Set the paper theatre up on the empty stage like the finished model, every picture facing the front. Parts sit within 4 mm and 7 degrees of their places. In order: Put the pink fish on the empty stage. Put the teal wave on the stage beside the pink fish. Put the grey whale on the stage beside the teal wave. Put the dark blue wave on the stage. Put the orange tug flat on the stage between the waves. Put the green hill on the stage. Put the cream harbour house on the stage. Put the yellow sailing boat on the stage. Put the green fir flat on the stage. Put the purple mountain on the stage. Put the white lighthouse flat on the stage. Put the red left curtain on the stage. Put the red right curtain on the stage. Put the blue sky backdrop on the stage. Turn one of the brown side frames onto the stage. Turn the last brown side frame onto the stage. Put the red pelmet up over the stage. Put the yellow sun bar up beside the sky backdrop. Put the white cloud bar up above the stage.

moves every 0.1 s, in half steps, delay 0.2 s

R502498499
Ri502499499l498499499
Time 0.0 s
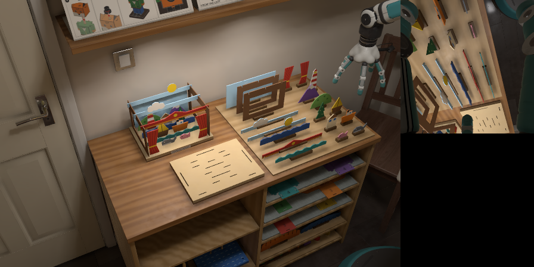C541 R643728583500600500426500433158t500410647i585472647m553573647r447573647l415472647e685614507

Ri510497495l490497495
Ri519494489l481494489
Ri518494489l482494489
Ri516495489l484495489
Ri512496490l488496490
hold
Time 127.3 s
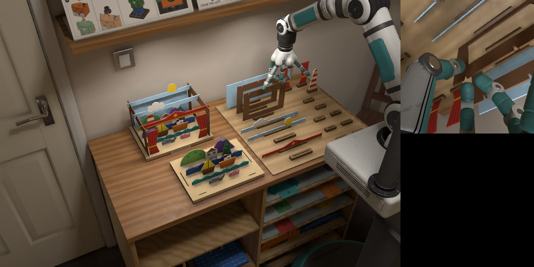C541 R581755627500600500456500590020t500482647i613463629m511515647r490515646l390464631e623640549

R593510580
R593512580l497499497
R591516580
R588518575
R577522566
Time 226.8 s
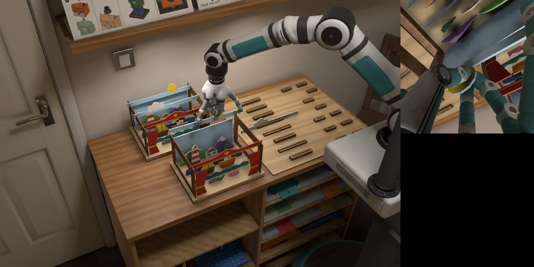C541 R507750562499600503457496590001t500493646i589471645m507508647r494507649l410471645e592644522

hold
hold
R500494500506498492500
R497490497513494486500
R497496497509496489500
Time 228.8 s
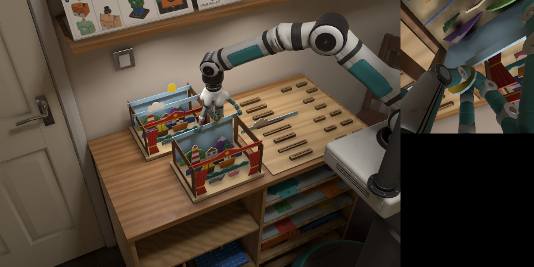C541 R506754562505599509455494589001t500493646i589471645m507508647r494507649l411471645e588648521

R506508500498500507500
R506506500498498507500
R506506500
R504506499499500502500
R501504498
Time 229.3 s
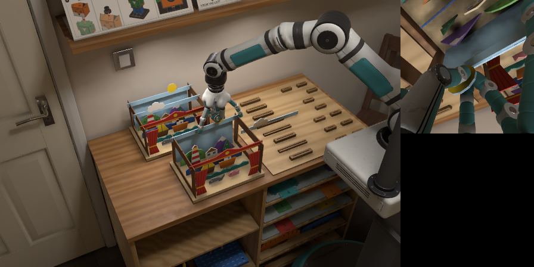C541 R507756562501600508454494589001t500493646i589471645m506508647r494507649l411471645e590646522

R499500498
hold
R502500499
hold
hold
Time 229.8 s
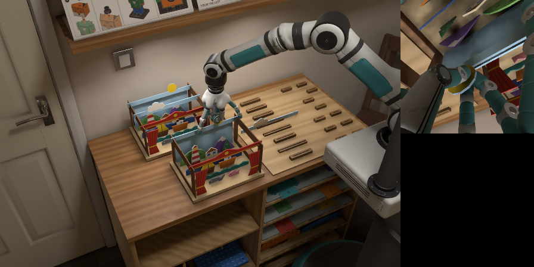C541 R507758562500600507454494589001t500493646i589471645m506508647r494507649l411471645e589647522

Rt500505497m495495496r504493496
Rt500501499m499499499r501499499
Rt500499500m500501500r500501500
Rm500501500r499501499
Rt500499500m500501500
Rm501501499r499501499
Rt500496500m502503500r498503500
Rt500491499i511497494m504505499r496506499l489497494
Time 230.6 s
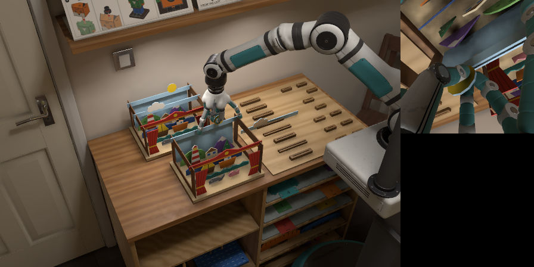C541 R507758562501600507454494589005t500491647i589471645m507509648r493509648l411471645e589647522

Rt500491500i513496492m503505500r496506499l487496492
Rt500494500i513496492r498504499l487496492
Ri513496491m501502500l488496492
Ri511496492l491497494
R504490499i509497493l493497494
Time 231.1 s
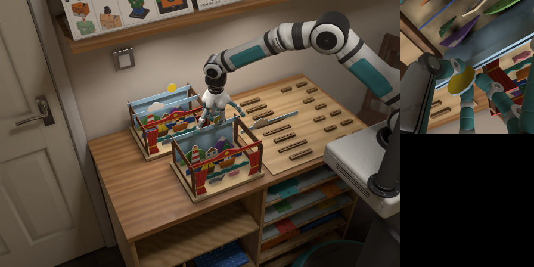C541 R507758562500600507454494589020t500482646i602467638m511514647r489514647l399467638e589647522

R504474499l494498495
R504456501l495498496
R510444506
R523440516i501500499
R548446536498502501500
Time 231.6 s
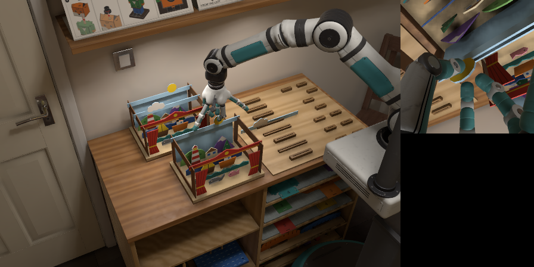C541 R507751563500600507454494589020t500482646i612464630m511515647r489514647l388463630e591645521

R570460555496502501500
R585484567496502499500
R591508572496502499500
R591528572496500499500
R590542570494500500500
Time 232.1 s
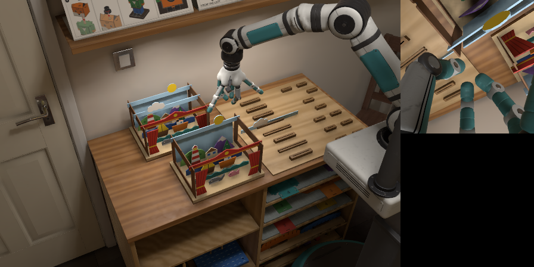C541 R524742576500600504455496589020t500482646i613464629m511515647r489514647l387463629e602637524

R588550569496502501500
R587556565498502501500
R581564558
R573576552
R559588541
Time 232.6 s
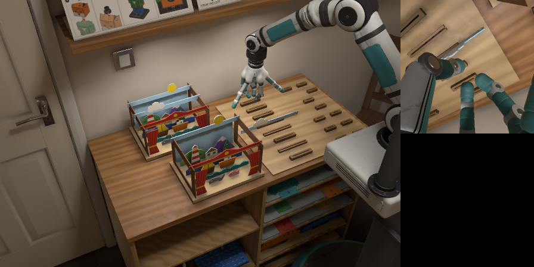C541 R548756595500600500456500590020t500482646i613464629m511515647r489514647l387463629e609637535

R547594528
R532588518
R522572511
R511552503
R506532500
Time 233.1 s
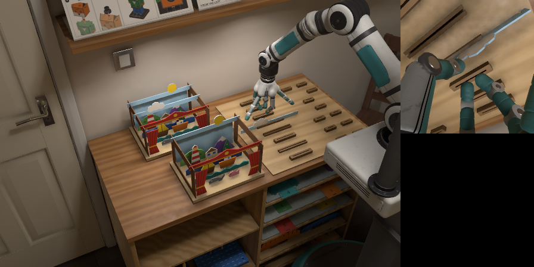C541 R560780604500600500456500590020t500482646i613464629m511515647r489514647l387463629e609646547

R504514499500500500500
hold
hold
R502516499t500501500m499499500r501499500
R502532499t500504500m497496500r503496500
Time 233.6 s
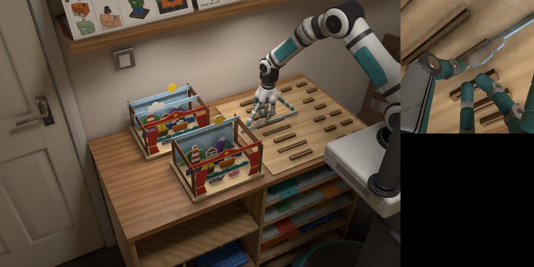C541 R561787605500600500456500590020t500482646i613464629m511515647r489514647l387463629e607651550

R502534499t500505500
R502524499t500505500m496496500r503495500
R504512499t500505500m496495499r504495499
R504504499t500505500r504495499
Rt500505500m496495499r504495499
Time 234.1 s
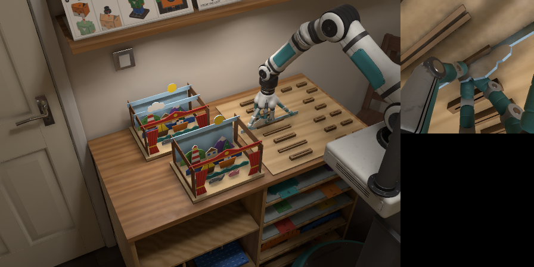C541 R561794605500600500456500590010t500487647i613464629m508511647r492510647l387463629e605655552

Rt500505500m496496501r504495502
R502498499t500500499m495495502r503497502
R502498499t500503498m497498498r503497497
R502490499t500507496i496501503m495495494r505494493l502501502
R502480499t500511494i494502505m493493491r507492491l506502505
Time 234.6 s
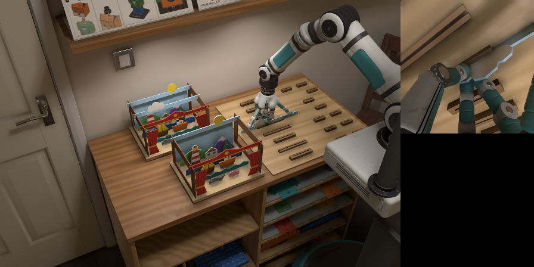C541 R561794605500600500456500590003t500491647i613464629m507507651r494507651l387463629e605655552

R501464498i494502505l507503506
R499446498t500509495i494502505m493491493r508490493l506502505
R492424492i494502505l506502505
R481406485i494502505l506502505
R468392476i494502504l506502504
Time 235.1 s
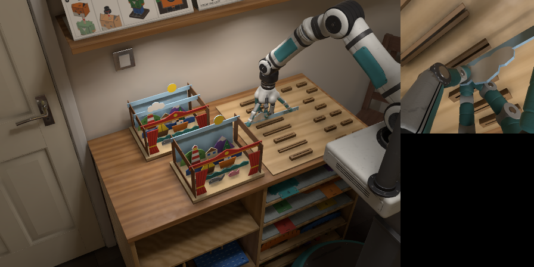C541 R561785605500600500456500590001t500493646i606466635m506508647r494507648l394466635e607651550

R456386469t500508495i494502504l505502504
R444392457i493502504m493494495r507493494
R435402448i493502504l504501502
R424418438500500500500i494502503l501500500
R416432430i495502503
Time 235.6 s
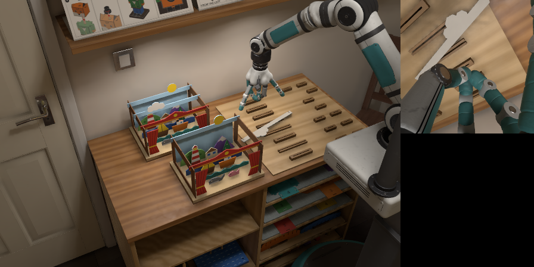C541 R548756596500600501456499590000t500495645i597469641m506505646r494505647l401468640e610638537

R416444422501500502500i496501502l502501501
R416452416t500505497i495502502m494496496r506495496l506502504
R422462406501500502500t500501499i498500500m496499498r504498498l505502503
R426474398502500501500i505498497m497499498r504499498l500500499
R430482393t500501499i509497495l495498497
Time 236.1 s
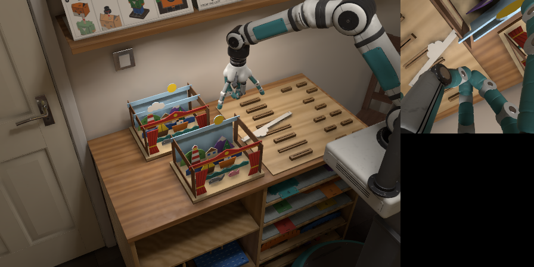C541 R525740575499600502456498590000t500494645i589471645m506505646r494505647l405469643e605635526

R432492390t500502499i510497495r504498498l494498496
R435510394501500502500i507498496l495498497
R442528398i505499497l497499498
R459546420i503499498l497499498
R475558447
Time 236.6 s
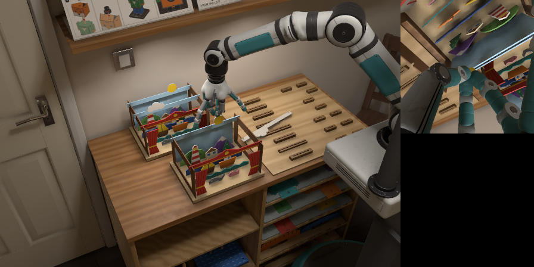C541 R505739545499600504456496590000t500494646i599468640m507506646r494506647l401468640e596637514

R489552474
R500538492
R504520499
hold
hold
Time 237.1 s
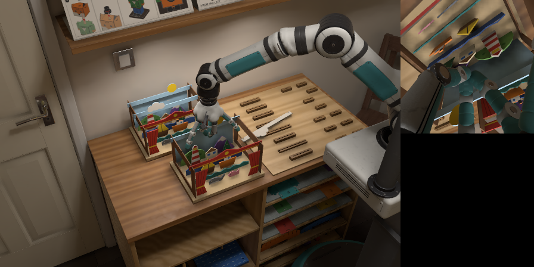C541 R499752535499600503456497590000t500494646i601467638m507506646r494506647l399467639e589643511

hold
R502482499t500501500i502499499m498499499r503499498l499500499
R504464501t500494501i506498496m502505500r498505499l494498496
R513450509t500486501i509497493m506511500r494512499l490497492
R527446522t500484501i510497492m507513501r493512500l490497491
R550456544500498500500m505510500l495498495
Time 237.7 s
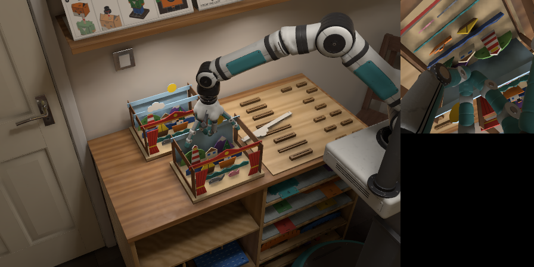C541 R499749535498600503456497590001t500493646i603466637m507507646r494506647l397467638e590642511

R572472565499496498500r496505501l497499498
R585492580499492498500m501502500
R590512585499488498500l496499496
R590526585498486499500l497499497
R590532583498484499500
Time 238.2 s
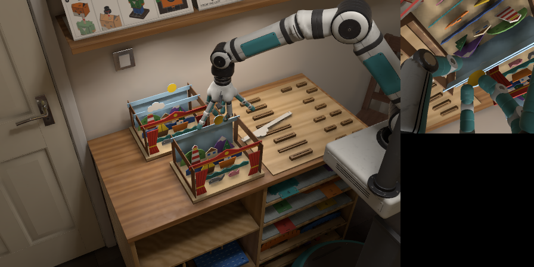C541 R514740549499600503453497588030t500477647i613463629m513519646r487518647l390464632e601633515

R590536583500484500500
R589540581500486500500
R589544581499490498500
R585548580
R578558578
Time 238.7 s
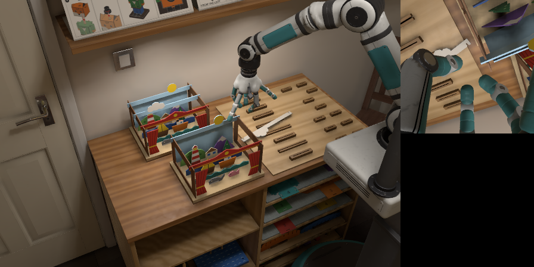C541 R538750573499600501441499581030t500477647i613463629m514519647r486519647l388464629e610631524

R571570574
R560584566
R547590557
R532586541
R519576524
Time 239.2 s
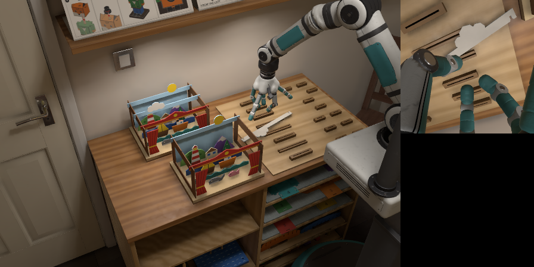C541 R559769594499600500439500580030t500477647i613463629m514519647r486519647l388464629e611638539

R511558509
R504540501
R502518499
R501504498
hold
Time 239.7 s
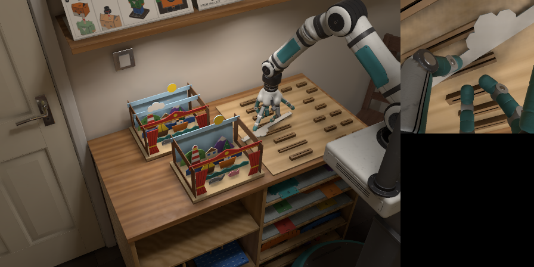C541 R563788601500600500439500580030t500477647i613463629m514519647r486519647l388464629e607649548

hold
R502498499
R502502499
R504506499
R504508499502498501500
R502510499
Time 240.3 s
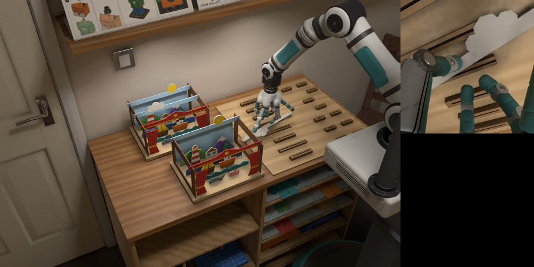C541 R563789600500600501439499580030t500477647i613463629m514519647r486519647l388464629e607649549

R502510499500500500500
R502508499
R504510499
R502510499
R502508499
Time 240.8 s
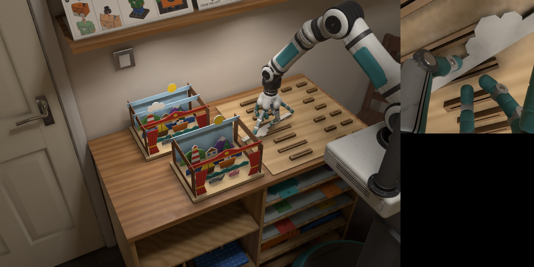C541 R563792600500600501439499579030t500477647i613463629m514519647r486519647l388464629e606651550

R502508499
R502510499
R502510499
R504508499
R504506499
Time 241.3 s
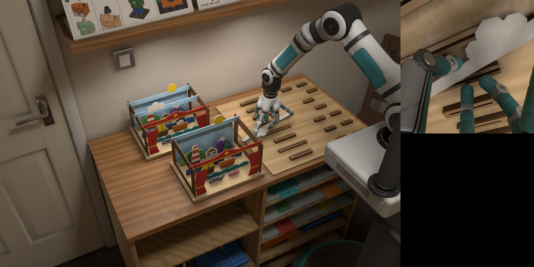C541 R563795601500600501439499579030t500477647i613463629m514519647r486519647l388464629e605653551

R502506499
R502504499
R502498499r500501500
hold
Rr500502500
Rr500501500
hold
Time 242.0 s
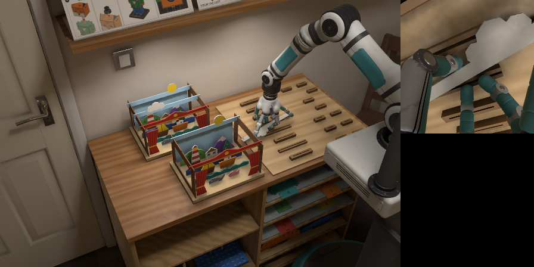C541 R563797601499600501439499579030t500477647i613463629m514519646r486519646l388464629e605654551

hold
Rt500502499
R503498497t500505499m498497500r502497500
Rt500505500m497497500r502496500
Rt500504500m497496500r502496500
Rt500504500m497496500r503496500
R502498499t500505500m497496500r503496500
Rm497496500r503496500
Rt500504500m497496500r503496500
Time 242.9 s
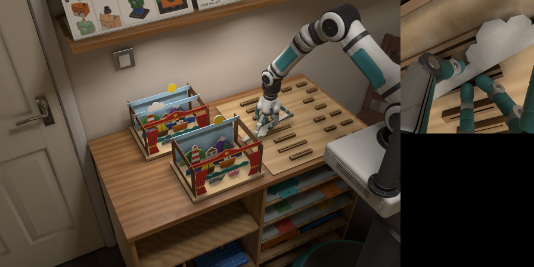C541 R564797600499600501439499579021t500483646i613463629m511515646r489515647l388464629e605654551

Rt500499500m497496500r503496500
Rm497495500r504495500
Rm496494499r501499499
Rm496494499
Rt500501500m497495500r502498499
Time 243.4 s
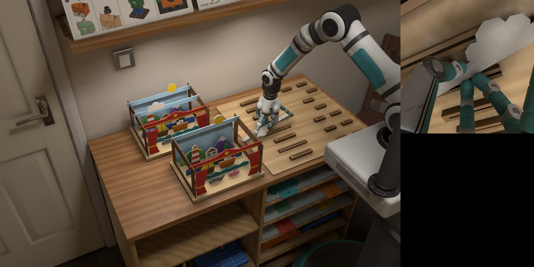C541 R563797601499600501439499579012t500485647i613463629m508511648r492511648l388464629e605654551

Rt500504498i498501502m497496497r504496498l502501502
Ri496501503l506502505
Ri495501504
Rt500504498i496501504r503496498l506502505
R504498499t500504499i494502505l505502504
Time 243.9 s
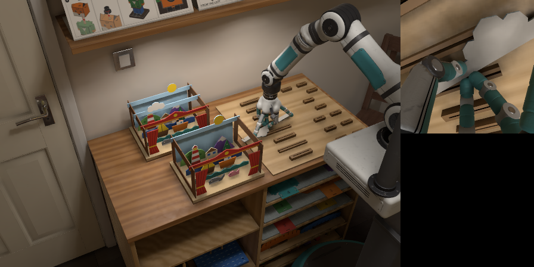C541 R563797601499600501439498579008t500486646i611464631m506508648r493509647l389464631e605654551

R504494499i494502505m497496498l505501504
R502488499i497501503
R502482499i498501501
R501476498r503497498
R501470498i500500499
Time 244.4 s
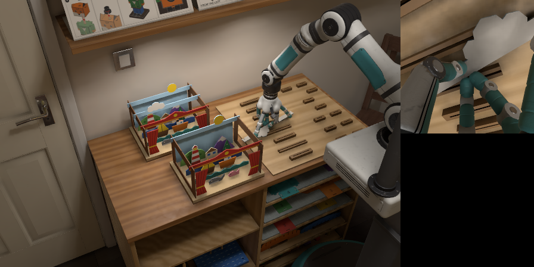C541 R563796601499600501439499579008t500486647i604466637m506508647r493508647l397466637e605653551

R502466499i499500501l501501500
R504466499
R504476499
hold
hold
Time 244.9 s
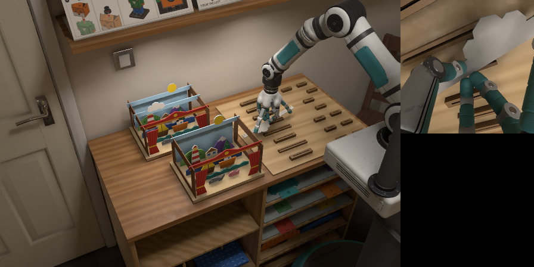C541 R564788600499600501439499579008t500486647i603466637m506508648r493508647l399467638e607648548

R502504499500494500500i501500499
R502508499500488500500
R504514499500480500500
R506520500498470501500i499500500
R506520500498462501500
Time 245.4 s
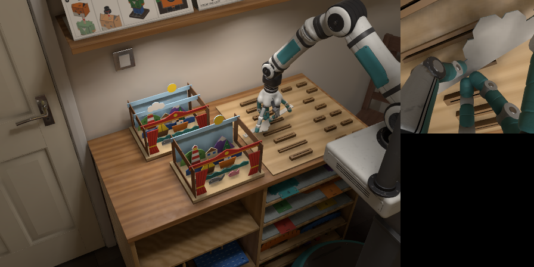C541 R564788600500600501435499576008t500486647i602467638m506508648r493508647l399467638e607649548

R506516498498456501500
R508510498498452499500
R508506498499448498500
R508502498500448500500
R508500498498448501500
